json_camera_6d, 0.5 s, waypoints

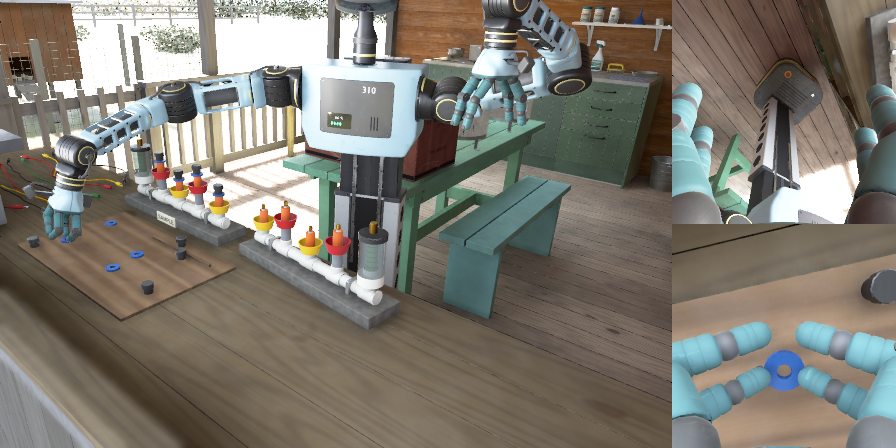R -661 41 1222, -29 94 18, -62 -33 71, 13, tips 19 -15 109, 19 15 109, -19 18 111, -19 -18 111. L 304 -208 1020, -3 92 40, -93 13 -35, 112, tips 19 66 131, 19 -66 131, -19 -66 131, -19 66 131. Base. Camera 1465, 3 -92 -40
{"right": {"position": [-0.661, 0.041, 1.222], "rotation": [-0.725, -0.091, -0.682, -0.625, -0.329, 0.708], "gripper": 0.013, "thumb": [0.019, -0.015, 0.109], "index": [0.019, 0.015, 0.109], "middle": [-0.019, 0.018, 0.111], "ring": [-0.019, -0.018, 0.111]}, "left": {"position": [0.304, -0.208, 1.020], "rotation": [0.376, 0.380, -0.845, -0.926, 0.129, -0.354], "gripper": 0.112, "thumb": [0.019, 0.066, 0.131], "index": [0.019, -0.066, 0.131], "middle": [-0.019, -0.066, 0.131], "ring": [-0.019, 0.066, 0.131]}, "base": [0.000, 0.000, 0.000]}

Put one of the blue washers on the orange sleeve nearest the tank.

{"right": {"position": [-0.482, 0.028, 1.159], "rotation": [-0.419, 0.021, -0.908, -0.891, -0.203, 0.407], "gripper": 0.013, "thumb": [0.019, -0.015, 0.110], "index": [0.019, 0.015, 0.109], "middle": [-0.019, 0.004, 0.100], "ring": [-0.019, -0.004, 0.100]}, "left": {"position": [0.304, -0.208, 1.020], "rotation": [0.376, 0.380, -0.845, -0.926, 0.128, -0.355], "gripper": 0.112, "thumb": [0.019, 0.066, 0.131], "index": [0.019, -0.066, 0.131], "middle": [-0.019, -0.066, 0.131], "ring": [-0.019, 0.066, 0.131]}, "base": [0.000, 0.000, 0.000]}
